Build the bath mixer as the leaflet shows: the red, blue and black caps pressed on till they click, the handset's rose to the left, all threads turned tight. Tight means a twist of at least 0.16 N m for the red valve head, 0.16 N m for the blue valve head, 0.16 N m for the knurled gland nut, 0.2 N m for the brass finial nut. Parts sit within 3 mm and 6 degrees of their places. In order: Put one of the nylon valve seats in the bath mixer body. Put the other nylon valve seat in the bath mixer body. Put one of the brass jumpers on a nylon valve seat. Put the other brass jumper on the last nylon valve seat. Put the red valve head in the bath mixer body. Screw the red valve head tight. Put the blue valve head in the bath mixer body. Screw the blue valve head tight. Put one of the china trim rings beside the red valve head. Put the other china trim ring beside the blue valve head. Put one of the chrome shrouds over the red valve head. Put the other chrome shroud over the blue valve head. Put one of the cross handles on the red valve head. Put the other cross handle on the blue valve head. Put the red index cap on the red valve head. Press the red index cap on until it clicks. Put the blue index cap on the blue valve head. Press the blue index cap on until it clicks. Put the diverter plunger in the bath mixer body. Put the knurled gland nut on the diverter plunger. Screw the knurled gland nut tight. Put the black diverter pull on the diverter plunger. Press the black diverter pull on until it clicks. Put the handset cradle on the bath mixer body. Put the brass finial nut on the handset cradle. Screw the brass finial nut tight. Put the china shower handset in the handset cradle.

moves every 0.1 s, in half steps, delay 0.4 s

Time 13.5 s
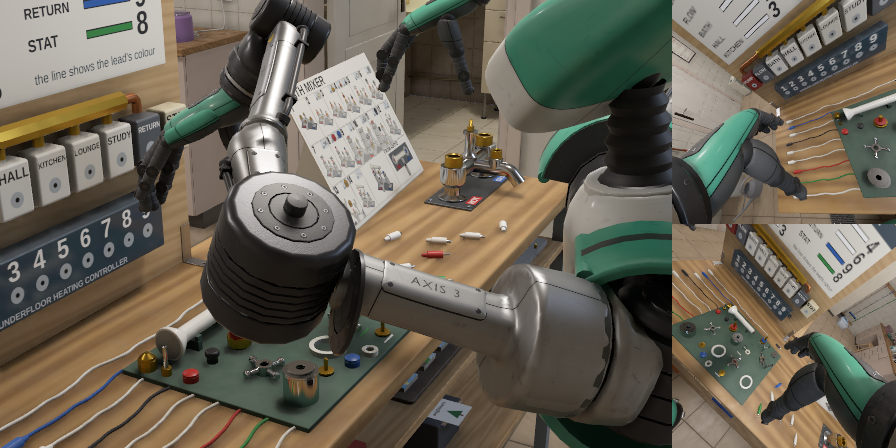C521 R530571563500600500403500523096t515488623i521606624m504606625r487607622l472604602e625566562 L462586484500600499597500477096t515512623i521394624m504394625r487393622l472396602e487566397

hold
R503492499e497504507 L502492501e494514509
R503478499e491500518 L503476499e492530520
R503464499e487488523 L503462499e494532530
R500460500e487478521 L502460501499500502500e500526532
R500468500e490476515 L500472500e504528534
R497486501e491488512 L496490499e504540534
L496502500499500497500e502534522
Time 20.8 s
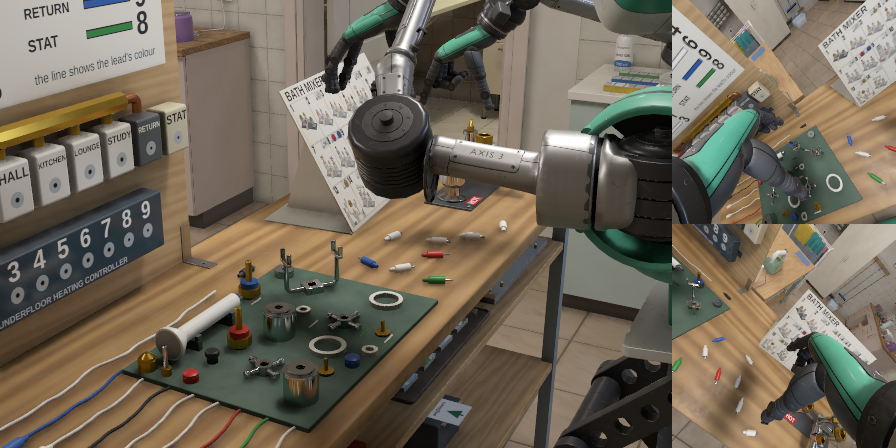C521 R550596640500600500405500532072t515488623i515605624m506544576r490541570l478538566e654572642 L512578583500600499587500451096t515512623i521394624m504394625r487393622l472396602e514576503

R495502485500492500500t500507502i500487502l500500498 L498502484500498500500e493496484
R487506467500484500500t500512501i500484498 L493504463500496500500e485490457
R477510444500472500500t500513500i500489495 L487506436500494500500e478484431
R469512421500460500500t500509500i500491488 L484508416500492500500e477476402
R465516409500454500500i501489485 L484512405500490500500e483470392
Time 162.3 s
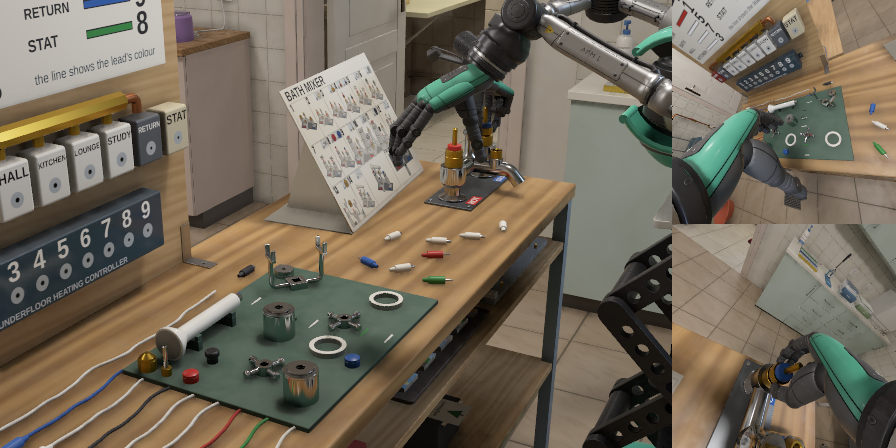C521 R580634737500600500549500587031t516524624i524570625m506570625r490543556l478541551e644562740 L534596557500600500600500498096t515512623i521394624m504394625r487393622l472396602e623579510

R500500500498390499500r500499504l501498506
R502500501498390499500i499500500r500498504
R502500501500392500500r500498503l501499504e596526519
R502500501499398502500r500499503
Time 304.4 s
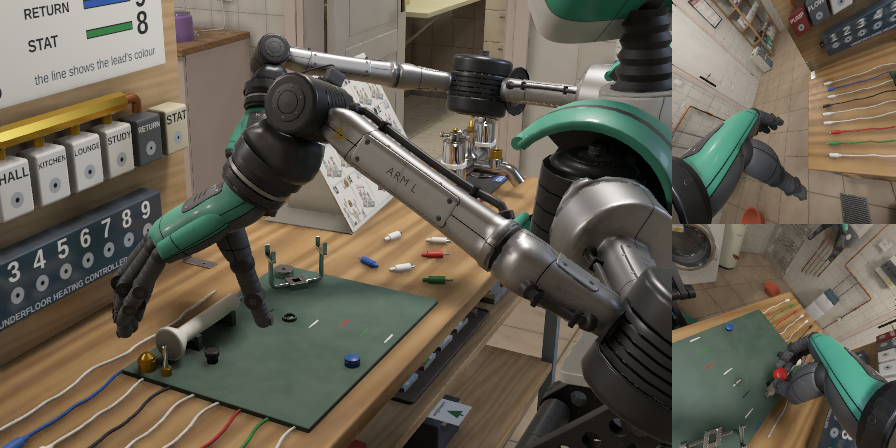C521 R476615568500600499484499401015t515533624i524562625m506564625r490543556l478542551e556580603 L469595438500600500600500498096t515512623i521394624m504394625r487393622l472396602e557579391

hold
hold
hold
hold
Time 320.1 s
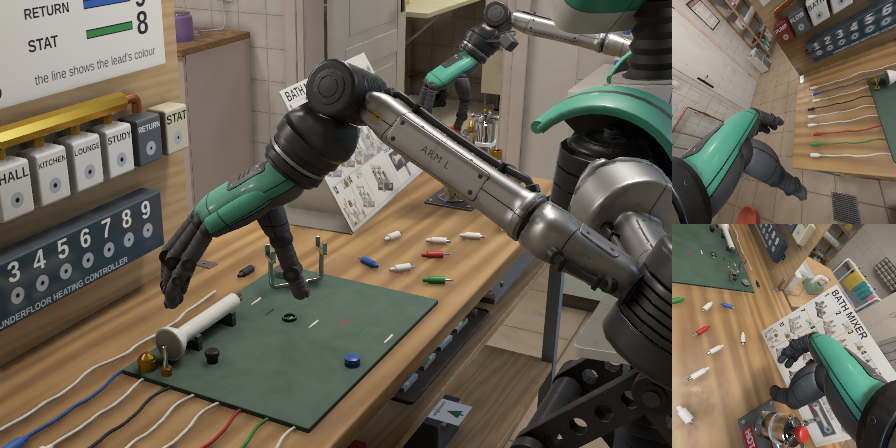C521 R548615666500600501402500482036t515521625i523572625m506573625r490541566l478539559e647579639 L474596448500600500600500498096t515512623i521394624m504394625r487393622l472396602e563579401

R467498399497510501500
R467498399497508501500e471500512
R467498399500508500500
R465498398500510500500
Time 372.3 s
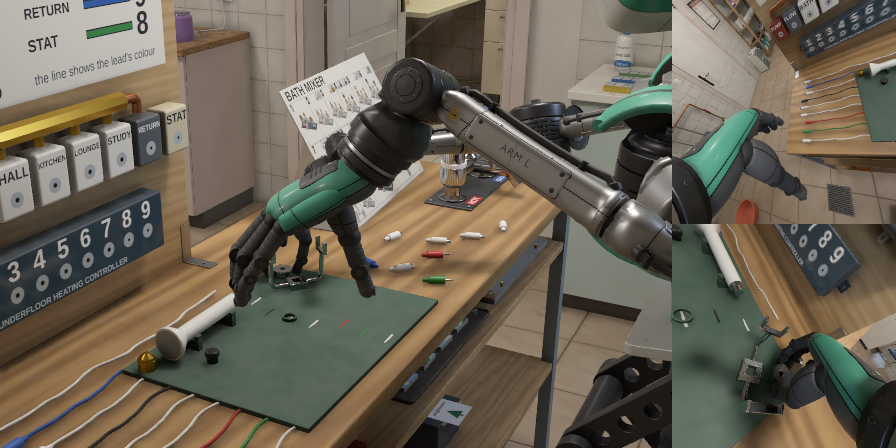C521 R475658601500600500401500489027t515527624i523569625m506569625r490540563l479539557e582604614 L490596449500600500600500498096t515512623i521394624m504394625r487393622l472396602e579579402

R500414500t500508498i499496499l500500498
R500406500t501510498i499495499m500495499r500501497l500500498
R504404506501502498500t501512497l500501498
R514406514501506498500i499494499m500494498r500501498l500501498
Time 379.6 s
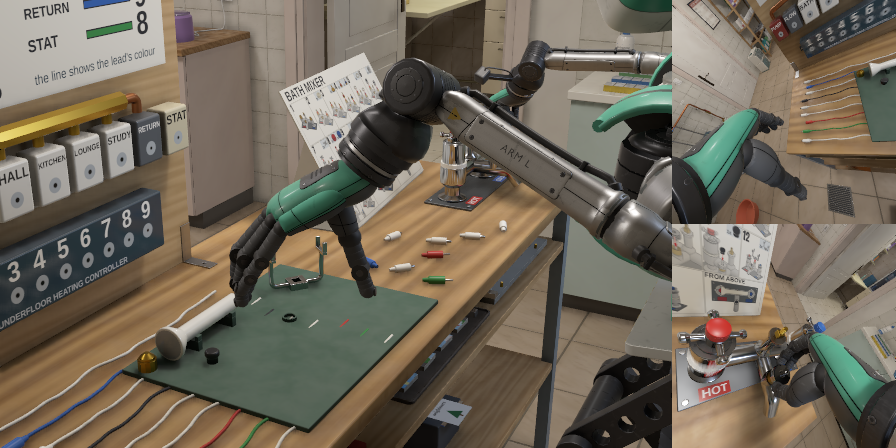C521 R583636710499600500485500599025t514527624i523567625m506568625r490543556l478542551e661583641 L490596449500600500600500498096t515512623i521394624m504394625r487393622l472396602e579579402

R499500502500590500500
R499500502500588500500e405514505
R500500500501588498500
R498500499499584497500
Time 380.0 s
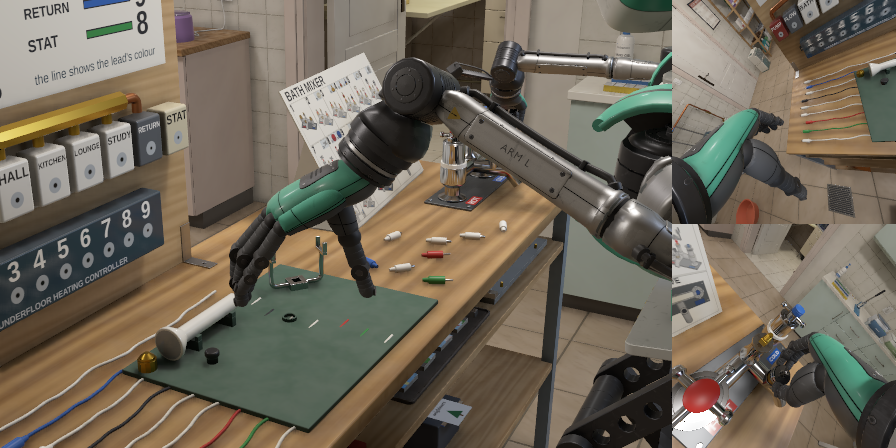C521 R583636710499600500547500588025t514527624i523567625m506568625r490543556l478542551e647587644 L490596449500600500600500498096t515512623i521394624m504394625r487393622l472396602e579579402

R499500497499552497500
R499500497501520498500
hold
hold
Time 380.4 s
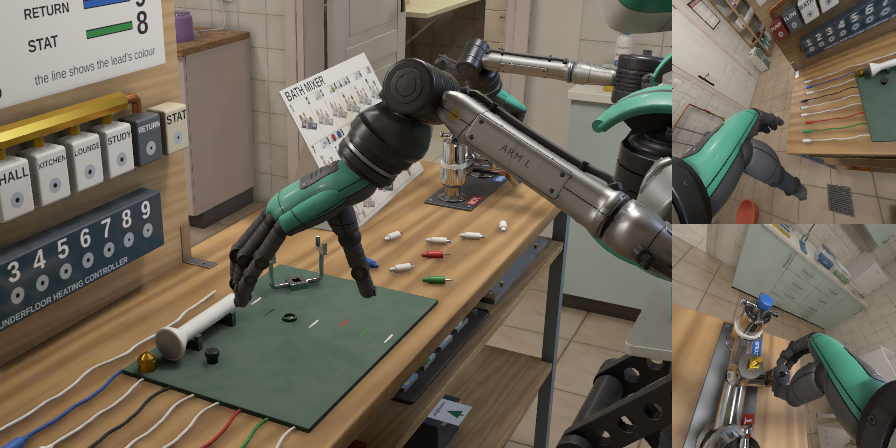C521 R583636710499600500589501546025t515528624i523568625m506569625r490543556l478542551e627589644 L490596449500600500600500498096t515512623i521394624m504394625r487393622l472396602e579579402

R500500500500498500500t502509497i500495498m500494498
Rt500503499i500498499m500498499
R500500500500496500500t500499500i500501500m500501500
R500500500500486500500t500499500m500502500
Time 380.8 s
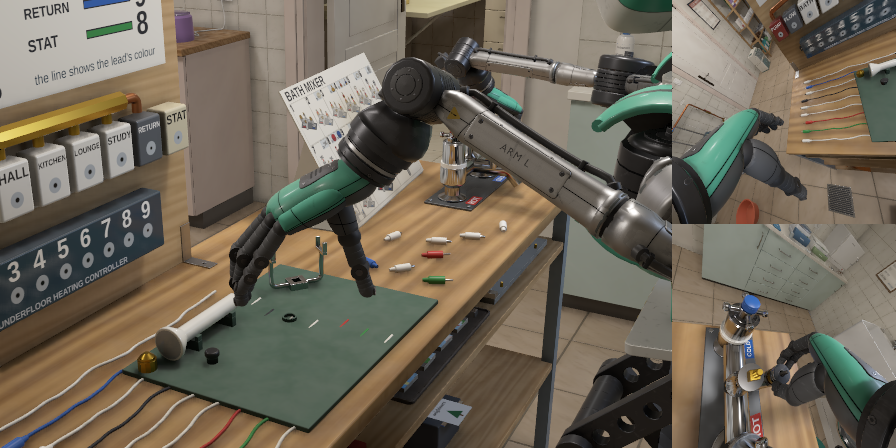C521 R583636710499600500590501543025t515528624i523568626m506569625r490543556l478542551e624589643 L490596449500600500600500498096t515512623i521394624m504394625r487393622l472396602e579579402

R499500502500452500500t500498500i499502500m500502500
R499500502500420500500t500498500i500502500m500502500
R503500499500404500500t500495500i500504500m500504500r500499501l500499501e608480504
R503500499499400502500t499495500i500503500m500503500r500499502
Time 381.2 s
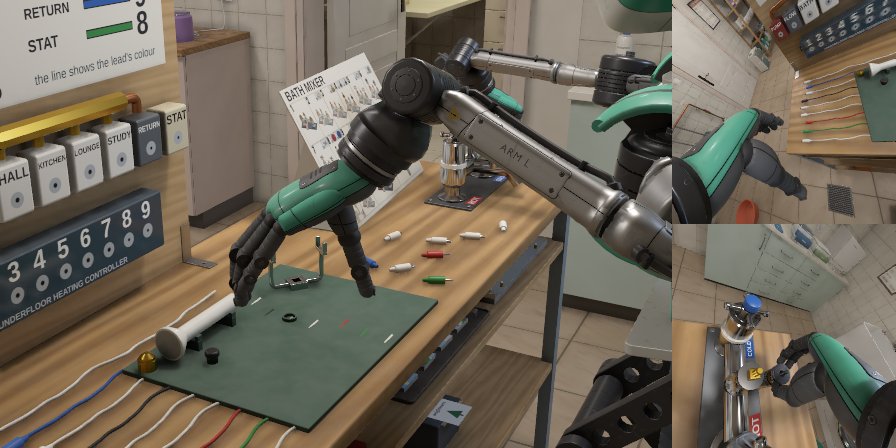C521 R582636710499600500586500551029t516526624i524570625m506571625r490543556l478542551e626590643 L490596449500600500600500498096t515512623i521394624m504394625r487393622l472396602e579579402

R503500499497400501500m500501500r500498506l501498505
R500500500499400502500m500499500r500499504l501499504
R500500500499400502500
R502498501499406502500r500501504l500500502
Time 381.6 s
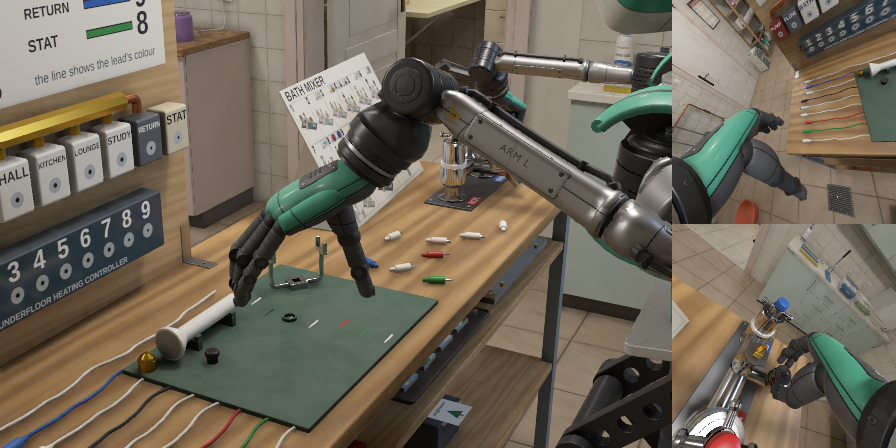C521 R583636710500600500541500591037t515522624i523573625m506574625r490542557l478541552e647587644 L490596449500600500600500498096t515512623i521394624m504394625r487393622l472396602e579579402

R502496501501442503500
R501496503501480503500l500500502
Rr500500502
Rr500499501l501500502
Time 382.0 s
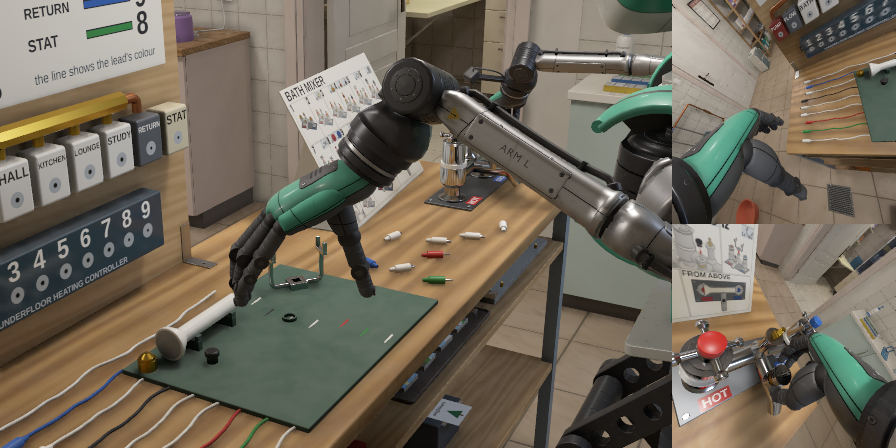C521 R583636710500600500464500593038t515520624i523573625m506573625r490541563l478540556e662582641 L490596449500600500600500498096t515512623i521394624m504394625r487393622l472396602e579579402

R500500500t500503500i500498500m500497500r500499501
Rt500505500i500495500m500495500r500499501
Rm500495500
R500502500t500504500i500495500m500495500
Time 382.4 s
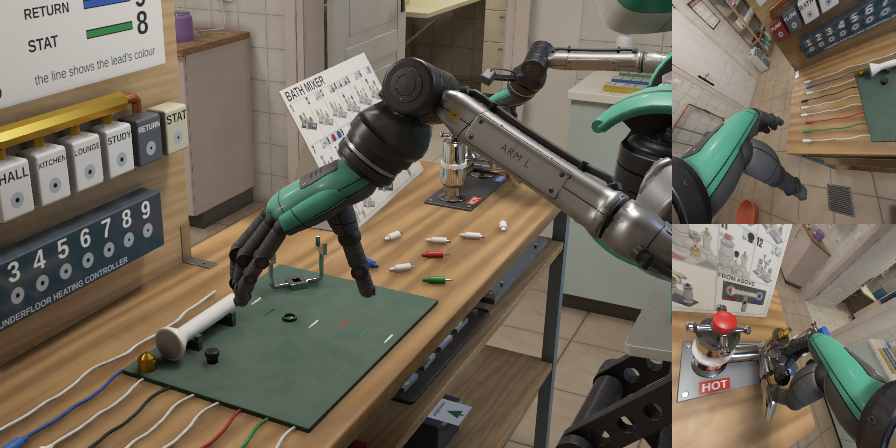C521 R583636710500600500461500592038t515520624i523573625m506573625r490541565l478540558e663581640 L490596449500600500600500498096t515512623i521394624m504394625r487393622l472396602e579579402

R500502500500502500500t500499500i500498500m500499500
R500502500500504500500t500505499m500498499r500500499
R500502500498514499500t501511498i500497499m500496498r500500497l500500498
R500500500498546499500t501514497i500495499m500494498
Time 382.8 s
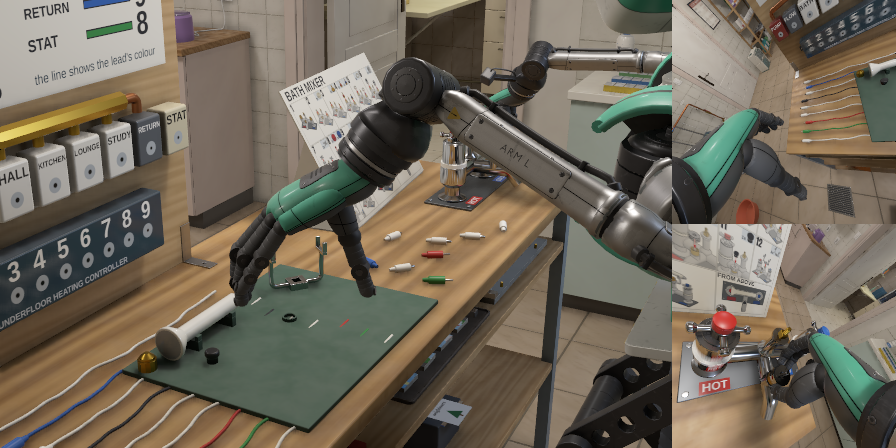C521 R583636710499600500461500592029t515524624i523568625m506568626r490540566l479540559e663581640 L490596449500600500600500498096t515512623i521394624m504394625r487393622l472396602e579579402

R499500502501580498500r500500497l501500497
R499500502503596499500t501513497i499493499m500492498r500500497
R499500502503602499500r500500497l501501498e419524515
R499500502501602498500t502514497i499494498m499491497r500500497l500500498
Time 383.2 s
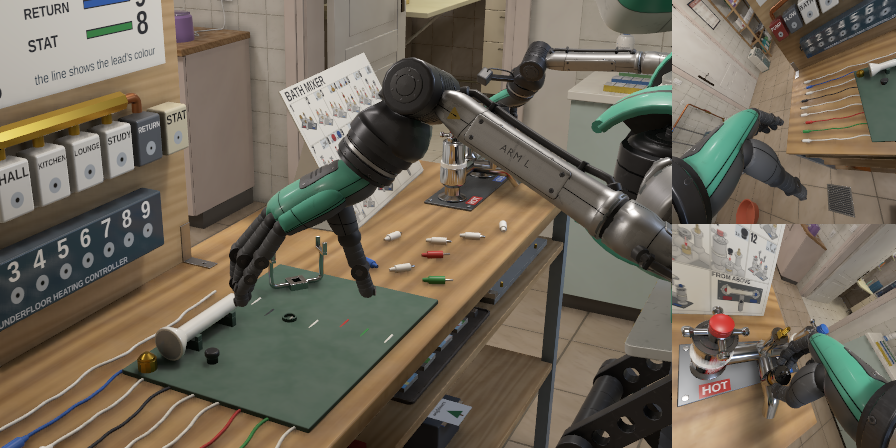C521 R583636710500600499484501599026t515526624i524567625m506568625r490540564l479540557e661582641 L490596449500600500600500498096t515512623i521394624m504394625r487393622l472396602e579579402

R500498500501602498500r500500497l500500498
R500498500501600498500
R498498499501594498500m500492497r500501498l500501498
R499498497501560498500
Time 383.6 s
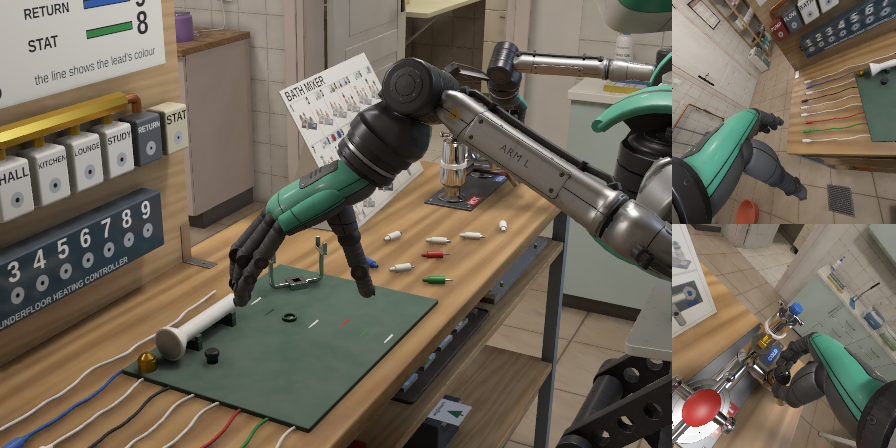C521 R583636710499600500555501583025t514526624i524566625m506567625r490540560l479540554e645587644 L490596449500600500600500498096t515512623i521394624m504394625r487393622l472396602e579579402

hold
R501498498500504500500m500491497r500501499l500501499
hold
Rt501510498i499496499m500493498
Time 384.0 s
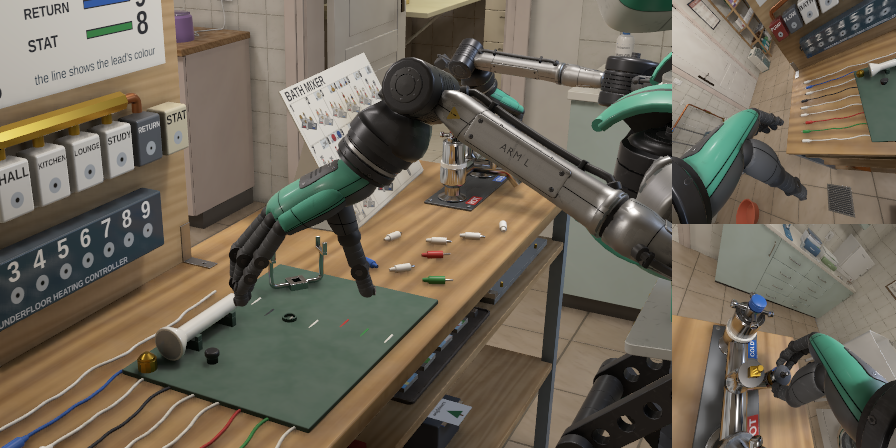C521 R583636711500600500590500544025t515527624i524566625m506568625r490541558l479541552e624590643 L490596449500600500600500498096t515512623i521394624m504394625r487393622l472396602e579579402

Rt500503499i500499499m500498499
R498500499500498500500t500499500i500501500m500501500r500499501l500499501
R498500499500494500500t500499500i500501500m500501500
R500500500500486500500t500498500i500501500m500501500e519494506
R500500500500454500500t500497500i500502500m500502500
R500500500500420500500t500495500i500504500m500504499r500500501l501500501
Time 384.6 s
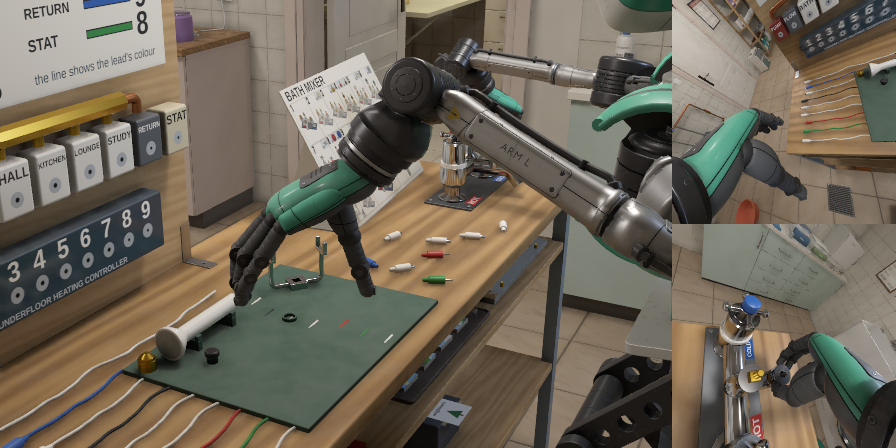C521 R583636710500600500591500542027t515526624i524567625m506569626r490541557l478542552e624590643 L490596449500600500600500498096t515512623i521394624m504394625r487393622l472396602e579579402

R502500501500402500500i500504500r500500502l501498503
R503500499497400501500r499501504
R503498499497400501500r500500504l501498503
R500498500499400502500m500499500r500500504l500500502
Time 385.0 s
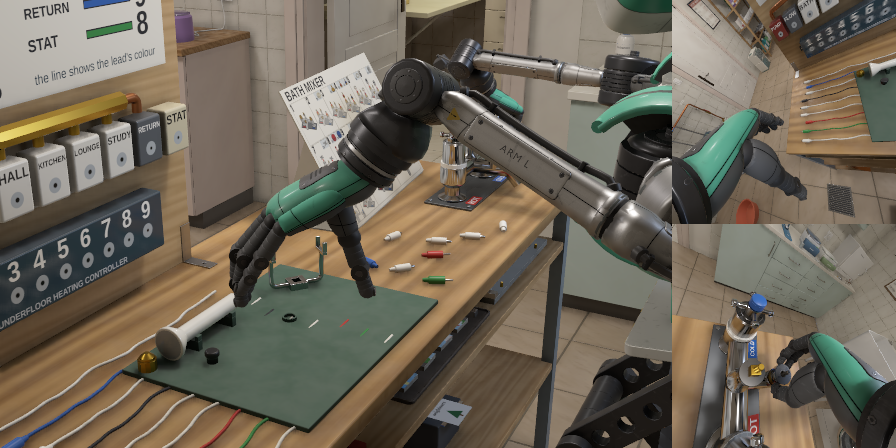C521 R582636710500600500577500564032t515523624i524570625m506571626r490540558l478541553e635589644 L490596449500600500600500498096t515512623i521394624m504394625r487393622l472396602e579579402

R499500502499400502500r500499503l500500502
R502498501499406502500r500500502l500500502
R501498503501442503500r500500502
R501498503501480503500l500500501
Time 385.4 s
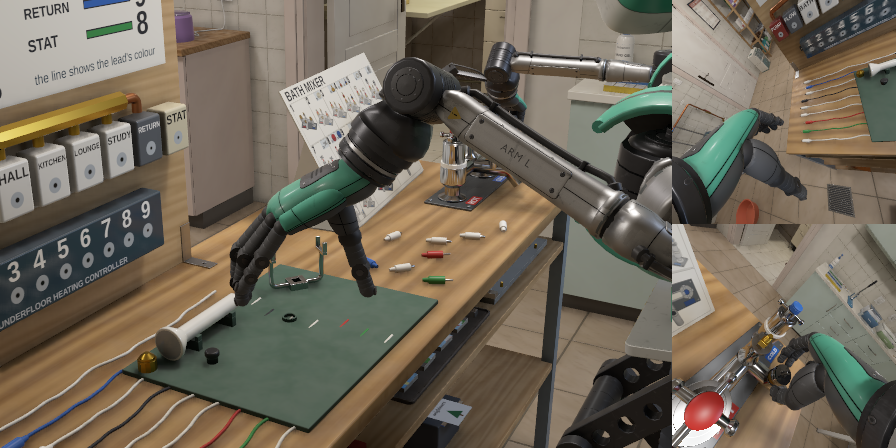C521 R583636710501600499514500599038t515520624i524573625m506574625r490540562l479538556e655585643 L490596449500600500600500498096t515512623i521394624m504394625r487393622l472396602e579579402

Rl500501501
R499498502499500502500
hold
hold
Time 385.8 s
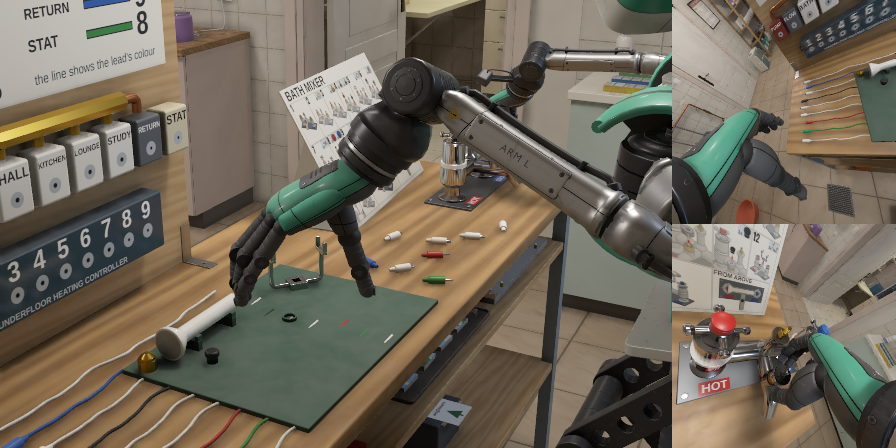C521 R583636710500600500461500592038t515520624i524573625m506573625r490540566l479538559e663582640 L491596449500600500600500498096t515512623i521394624m504394625r487393622l472396602e579579402

Rt500503500i500498500m500498500
R500500500500502500500t500505500i500496500m500496500
Rt500505500m500496500
R501500498500502500500t500499500i500496500m500496500
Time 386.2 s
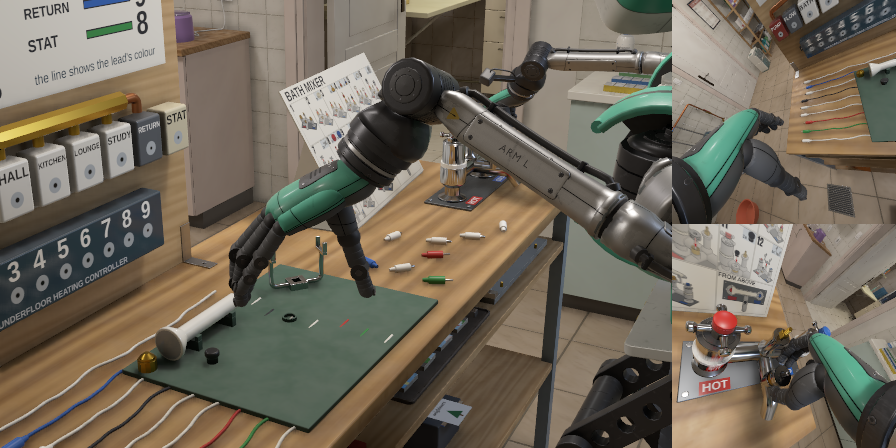C521 R583636710500600500461500592038t515520624i524573625m506573625r490540566l479539559e663582640 L490596449500600500600500498096t515512623i521394624m504394625r487393622l472396602e579579402

R502500501500504500500t500499500i500496501m500496501
R502500501500512500500i500496500m500496500
R500500500500546500500t500504499i499500499m500499499
R499500497501580498500t501510498i499498499m500498498r500500498l500500499
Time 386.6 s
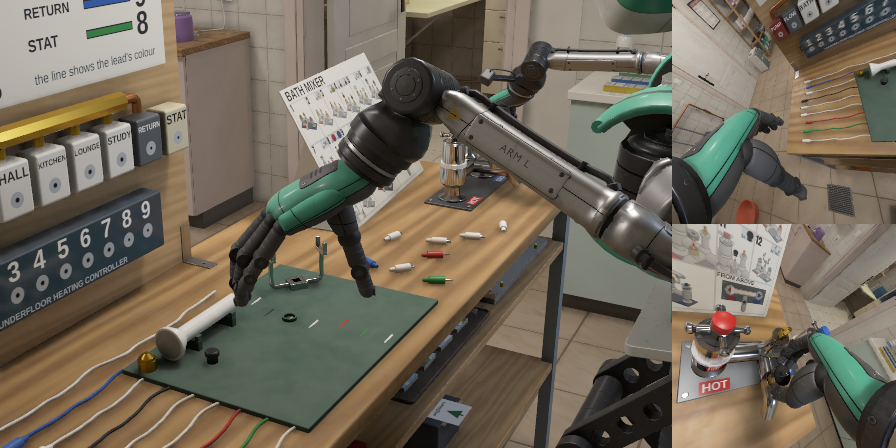C521 R583636710500600500462500593030t515523624i524568625m506568625r490540566l479539559e663582640 L490596449500600500600500498096t515512623i521394624m504394625r487393622l472396602e579579402

R498498499501596498500t501515497i499496499m500495498r500500497l501500497e433522516
R497496501503602499500i499494499
R497496501503602499500i499493498m499493498r500500497l501501497
R500498500501602498500t503513497r500500497e396518508
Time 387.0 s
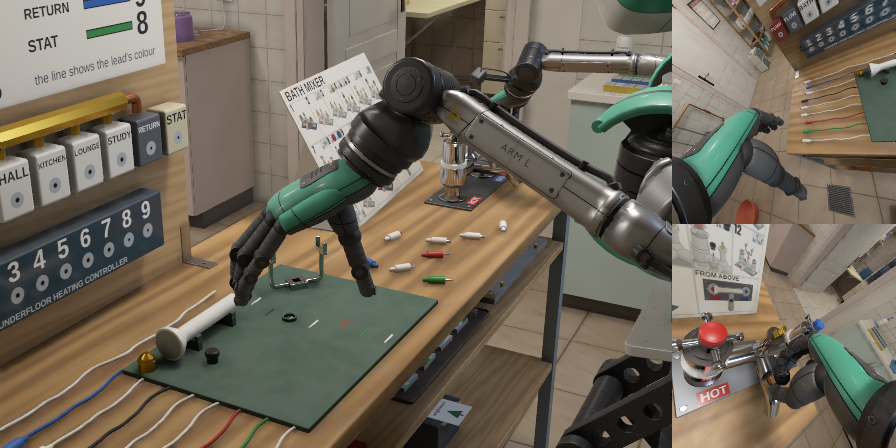C521 R583637710500600499502501600027t514525624i524568625m507567625r490540565l479539559e658584642 L490596449500600500600500498096t515512623i521394624m504394625r487393622l472396602e579579402

R500498500501602498500r500500497l500500498
R498496499501594498500t503514497r500500497l500500498
R499496497501560498500
Rr500501497l500501498
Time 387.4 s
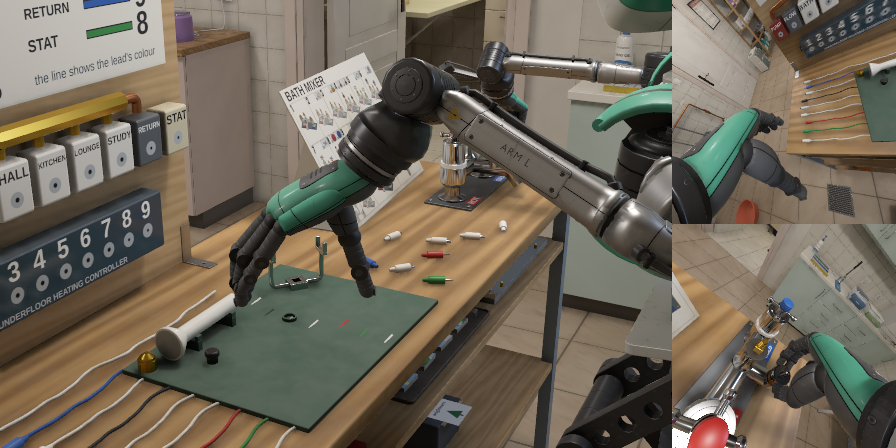C521 R583637710499600500570501571026t514525624i524566625m506566625r490540561l479540555e639589644 L490596449500600500600500498096t515512623i521394624m504394625r487393622l472396602e579579402

R500498500500504500500
hold
Rt502510498i499494499r499501499l500501499
Rt501506499i500497500m500496499
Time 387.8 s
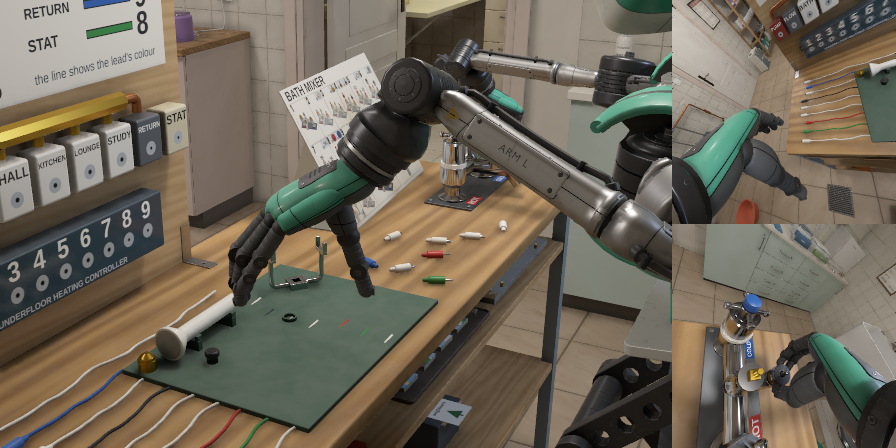C521 R583637710500600500591500542025t515526624i524567625m506566625r491541558l479541553e624590643 L490596449500600500600500498096t515512623i521394624m504394625r487393622l472396602e579579402

Rt500502500i500499500m500499500r500501500
R500498500500498500500t500500499i500500499m500501500r501499501l500499501
R500498500500494500500t500499500i500501500m500501500
R500500500500486500500t500498500i500502500m500502500
R500500500500454500500t500498500i500503500m500502500
R500500500499420502500t500497500i500503500m500504500
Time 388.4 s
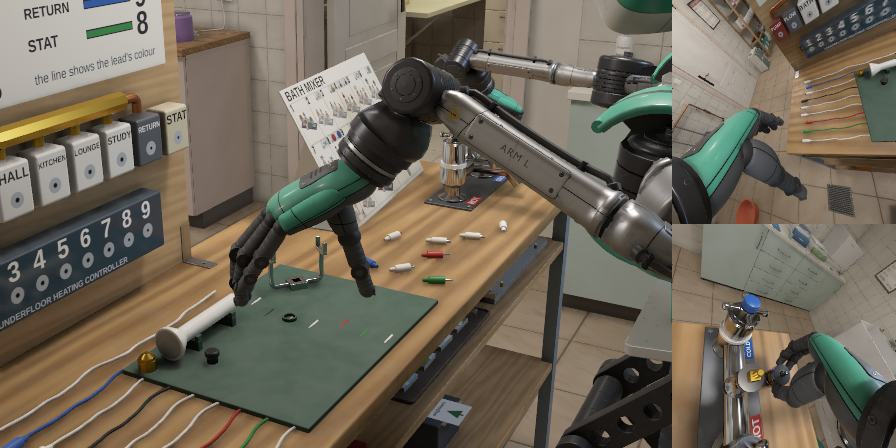C521 R583636710500600500590500543028t514525624i524568625m506568626r490541557l478541552e624590643 L490596449500600500600500498096t515512623i521394624m504394625r487393622l472396602e579579402

R502500501499404502500m500503499
R503500499497400501500r500500502l500500501
R501500498498400499500t501499500i500501500r499500504l501499504
R500500500500400500500m501500500r499499504l500499503
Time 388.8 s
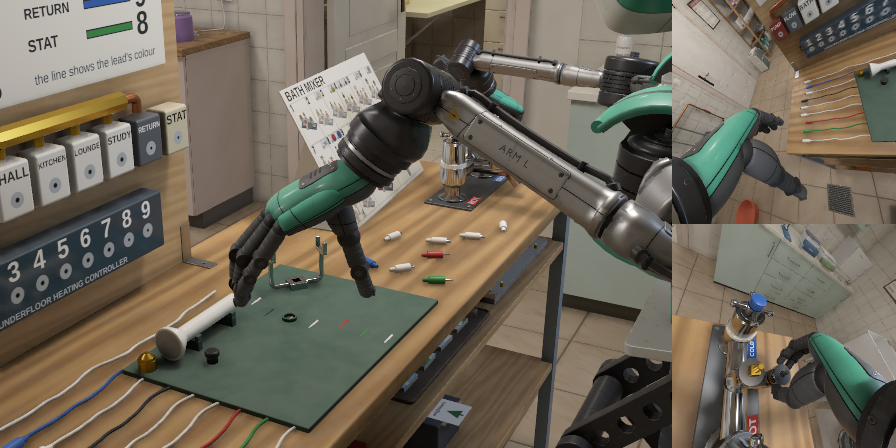C521 R583636710500600500571500570033t514522624i524571625m506571626r491540558l478541552e635590644 L490596449500600500600500498096t515512623i521394624m504394625r487393622l472396602e579579402

R500500500499400502500i500501500l500500503
R500498500499406502500r500500502l500500503
R502498501499442502500r500500502l500500502
R501498503499480504500r500500502l500500502
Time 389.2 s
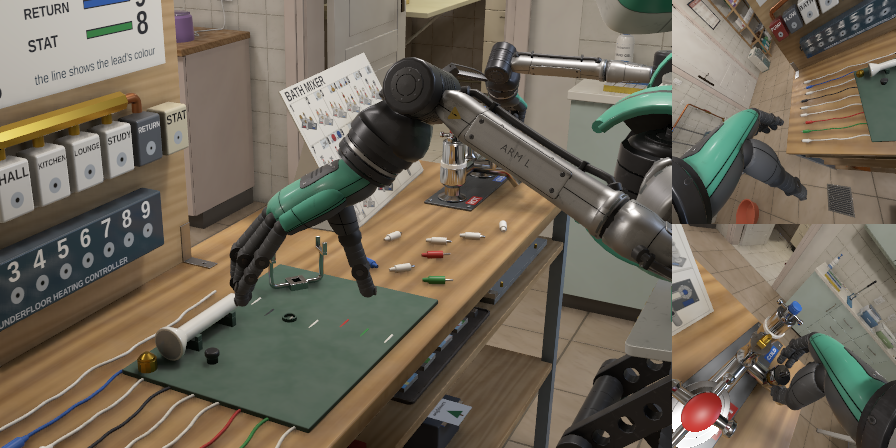C521 R583637710501600500514500599036t515521624i524572625m506573625r490540561l479540555e655585643 L490596449500600500600500498096t515512623i521394624m504394625r487393622l472396602e579579402

R499500502499496502500r500500502
hold
Rr500501502l501499501
Rt500503500i500498500m500498500
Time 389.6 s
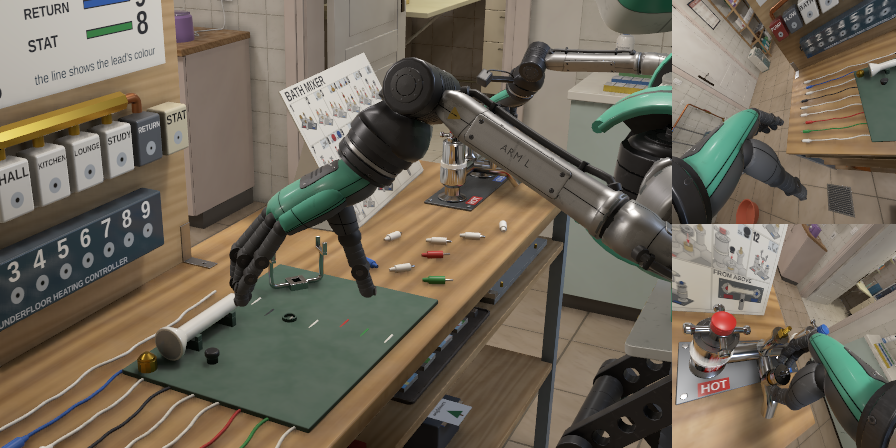C521 R583636710501600500461500592037t515521624i524573625m506573625r490540564l478540558e663582640 L491596449500600500600500498096t515512623i521394624m504394625r487393622l472396602e579579402

Rt500505500i500496500m500496500
R500500500499502502500i500496500
Rt500499500i500496500m500496500
R500500500500502500500i500496500m500496500
R500500500500504500500t500502499i499500500m500501500
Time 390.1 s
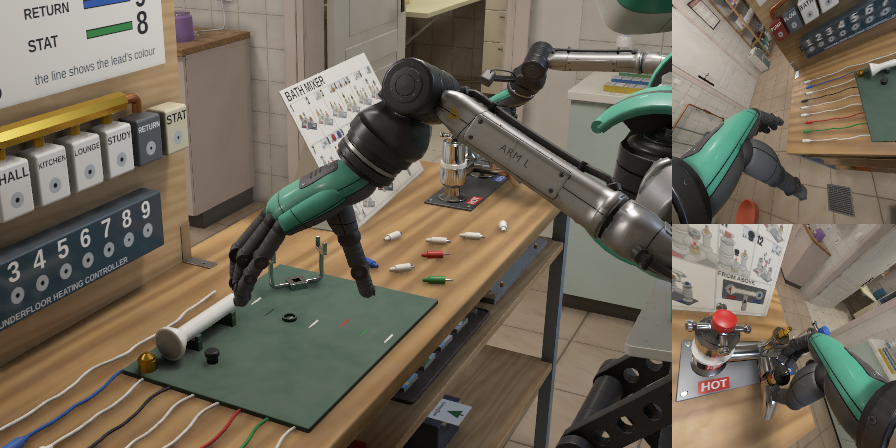C521 R583636710500600500461500592034t515522624i524571625m506571625r490540566l479539560e663582640 L490596449500600500600500498096t515512623i521394624m504394625r487393622l472396602e579579402

R498500499500512500500t501508499i499499500m500499500r500500498l500500499
R498498499500546500500t501512498i499497499m500497499r500500497l500500497
R500498500500580500500t502513498i500495499r500500497l501500497e453512516
R497498501500598500500t502513497i499494498m499495498r500500497
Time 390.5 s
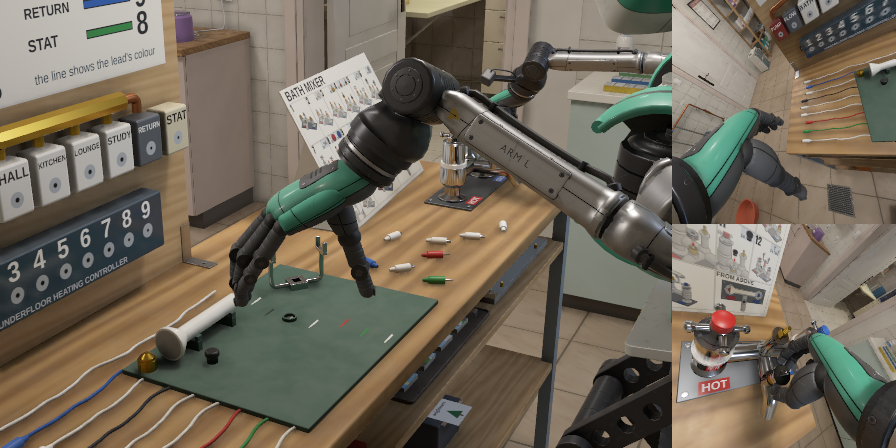C521 R583636710500600500462500593030t515522624i524567625m506567625r490540566l479539560e663582640 L490596449500600500600500498096t515512623i521394624m504394625r487393622l472396602e579579402

R497498501501602498500i499493498r500500497l501501497
R497498501501602498500t503514497i499492498m500493498r500500497
R497496501501602498500r500500497l500500498
R499496502501602498500r500500497l500500498
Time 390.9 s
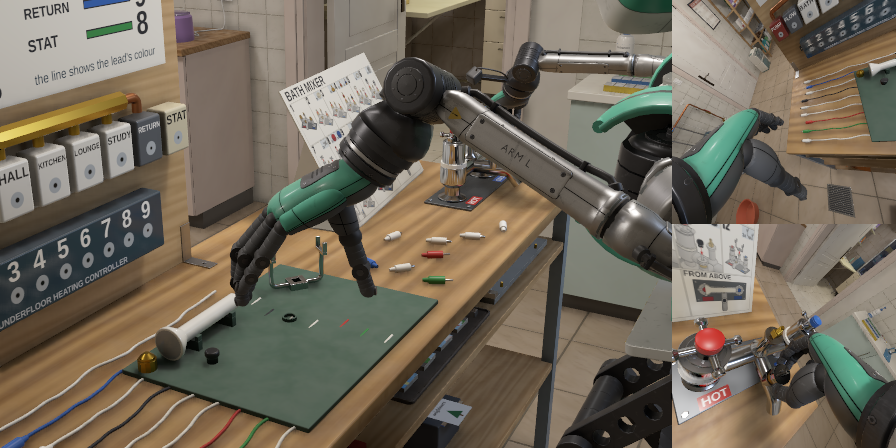C521 R583636710499600499502501600027t514525624i524568625m507568625r490540563l479539557e655584643 L491596449500600500600500498096t515512623i521394624m504394625r487393622l472396602e579579402

R498498499501594498500i499494499l500500498
R499498497501560498500
Rt504515497r500501498l500501499
R500498500500504500500
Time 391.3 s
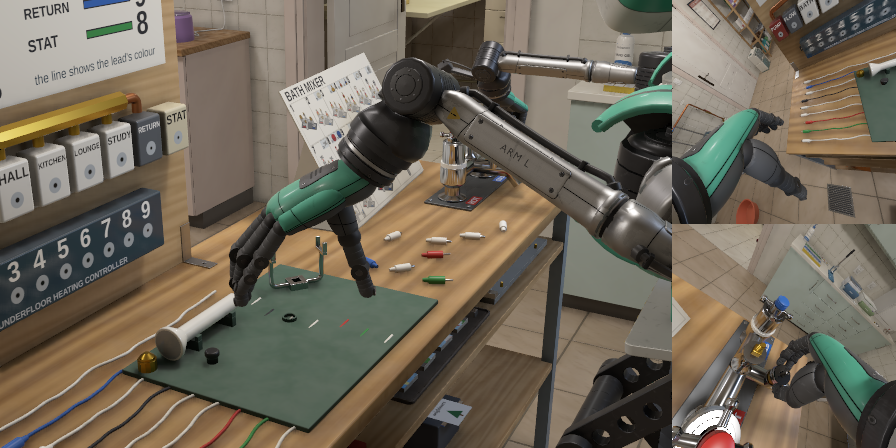C521 R583636710499600500570501571026t513525624i523566625m506567625r490540560l479540554e633589644 L490596449500600500600500498096t515512623i521394624m504394625r487393622l472396602e579579402

hold
Rt503510497i499494498m499495498l500501499
Rt501503499i500498499m500498499l500500499
R499498502500498500500t500499500i500501500m500501500l500499500
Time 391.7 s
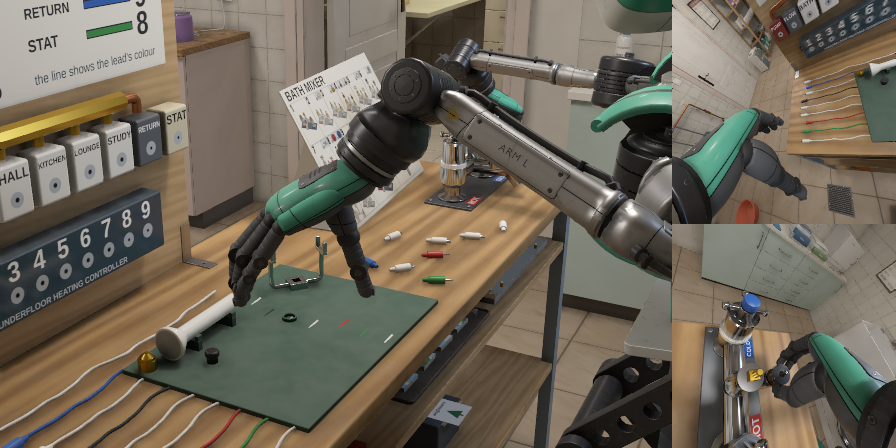C521 R583636710500600500591500542026t514526624i523567625m507567625r490541557l479540552e624590643 L490596449500600500600500498096t515512623i521394624m504394625r487393622l472396602e579579402

R499498502500494500500t500499500i500501500r500500501l500499501
R500500500500486500500t500499500i500502500m500502500
R500500500500454500500t500498500i500503500m500502500
R500500500499420502500t500496500i500504500m500505500r500500501l501500501
R502500501499404502500t501497500m500504500r500499502l501499504e608482504
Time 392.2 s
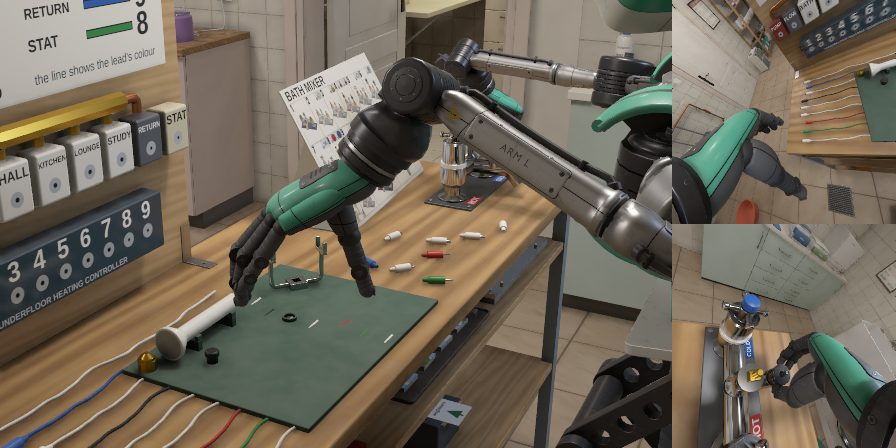C521 R583636710500600500590500543029t514524624i524568625m506568625r491541557l478540551e624590643 L490596449500600500600500498096t515512623i521394624m504394625r487393622l472396602e579579402

R503500499499400502500r500499506l500499503
R501500498500400500500m500501500
R500500500500400500500m500499500l500500502
R500500500499400502500m500499500r499500502
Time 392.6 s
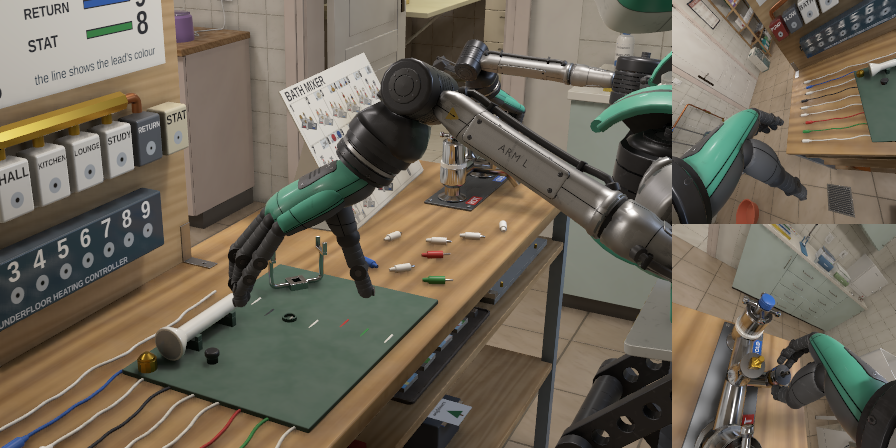C521 R583636711500600500557500582037t514521624i524572625m506573625r491541558l479540553e641589644 L490596449500600500600500498096t515512623i521394624m504394625r487393622l472396602e579579402

R500500500499406502500r499500502
R502498501499442502500l500500502
R501498503501480503500r500500502
Rl500500502
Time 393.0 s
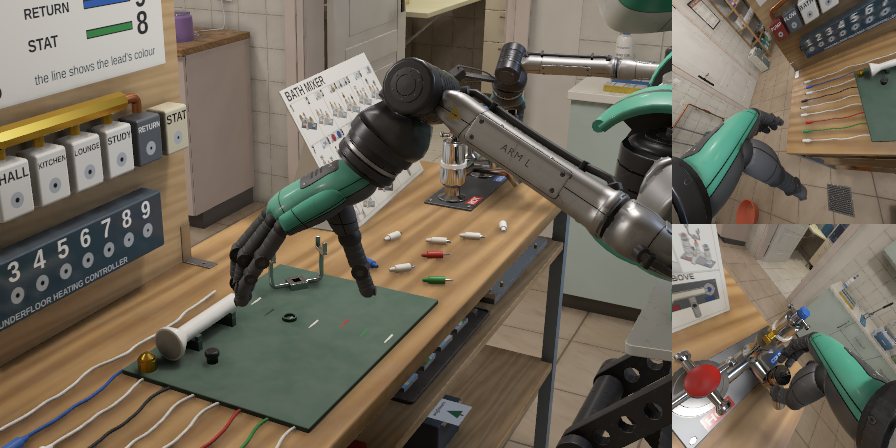C521 R583637710501600500495500600037t515521624i524573625m506573625r491540564l478539556e659583642 L490596449500600500600500498096t515512623i521394624m504394625r487393622l472396602e579579402

R500500500499500502500l501500501
hold
hold
Rt500503500i500498500m500497500
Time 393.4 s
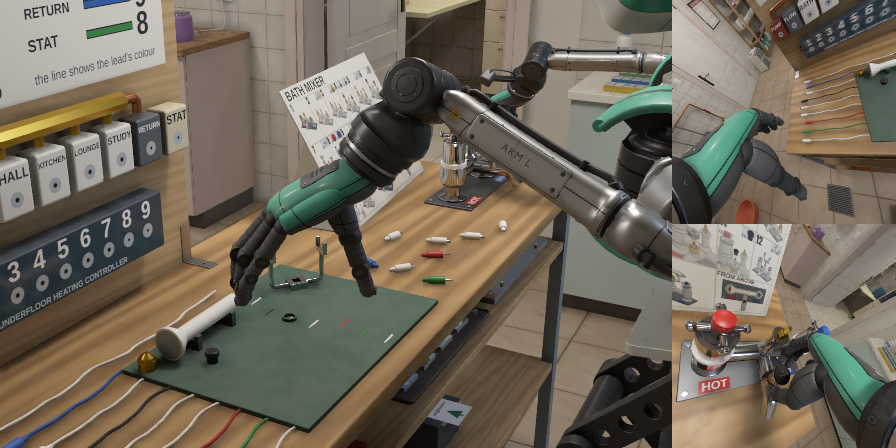C521 R583636710500600501461499592037t515521624i524573625m506573625r490540566l478539559e663582640 L490596449500600500600500498096t515512623i521394624m504394625r487393622l472396602e579579402

R500500500498502499500t500505500i500496500m500495500
Rt500505500i500496500m500495500
R499498502500502500500t501500500i500496500m500495500
R499498502500504500500t500499500i500496500
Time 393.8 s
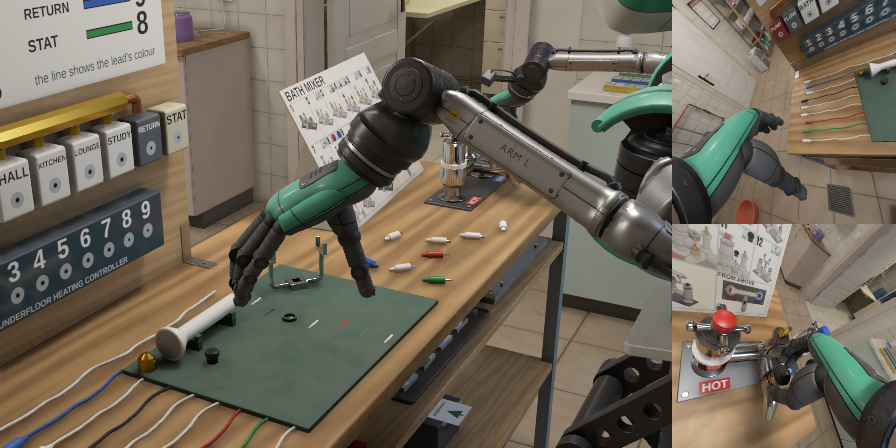C521 R583636710499600500461500592037t515521624i524573625m506573625r490540566l479539559e663581640 L490596449500600500600500498096t515512623i521394624m504394625r487393622l472396602e579579402

R500500500501512498500t501506499i500499500m500499499r500500499
R500500500501546498500t501513497i500498499m500498498r500500497l500500498
R500500500500580500500t501517496i499496499m500495498
R498498499500596500500i499495498r500500497l501500497
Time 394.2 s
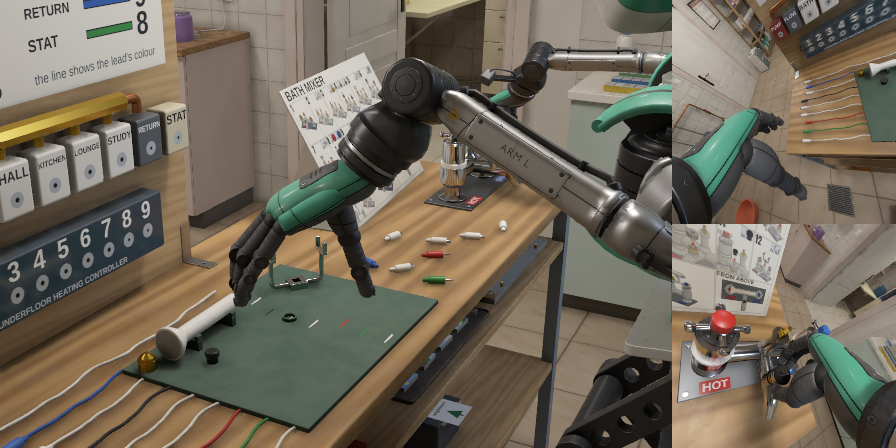C521 R583636710500600500462500593030t515523625i524568625m506567626r490540566l479539559e663582640 L490596449500600500600500498096t515512623i521394624m504394625r487393622l472396602e579579402

R497498501501602498500i499494498m500494498r500500497e416522516
R499498502501602498500t503513497m500493498r500500497l501501498
R499496502501602496500i499494499r500500497l500500498
R500498500501602496500i499495499r500500497l500500498
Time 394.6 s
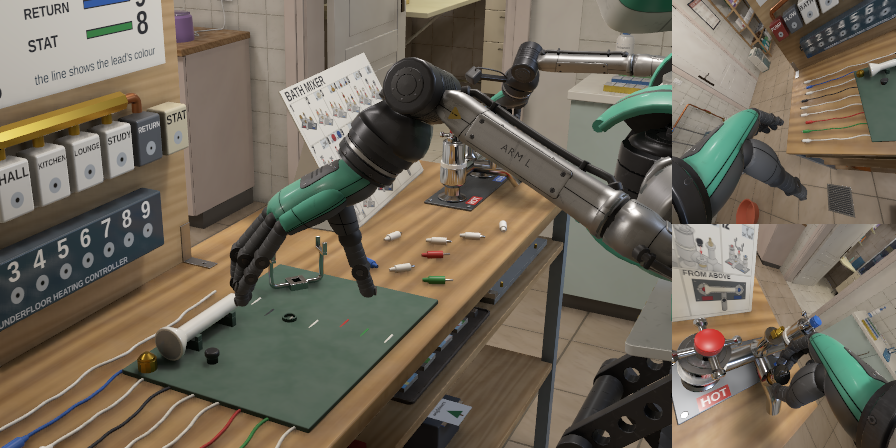C521 R583636710499600499511501599026t514526624i524567625m506567625r490540564l479539557e655586643 L490596449500600500600500498096t515512623i521394624m504394625r487393622l472396602e579579402

R498498499501594498500
R498498499501560498500r500501497l500501498
hold
hold
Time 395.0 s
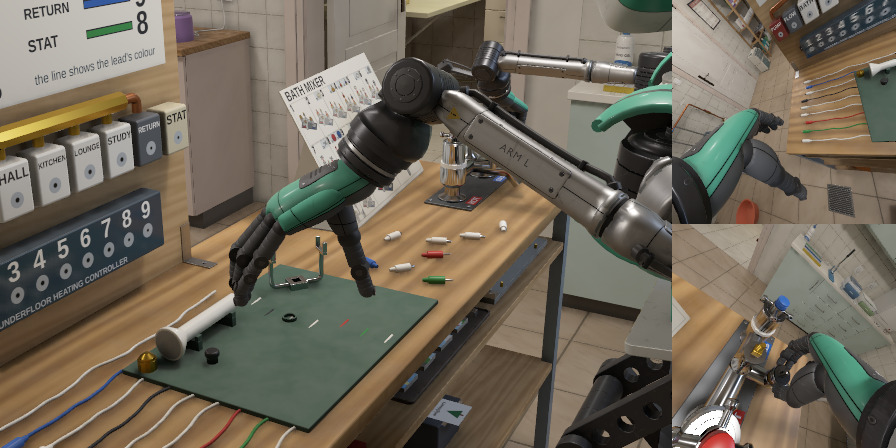C521 R583637710500600499576501564025t514526624i523566625m507567625r490540560l479540554e633590644 L490596449500600500600500498096t515512623i521394624m504394625r487393622l472396602e579579402

Rr500501499l500501499
Rt503509498i500497499m499495498
Rr500501499l500501499
R500496500r499501499
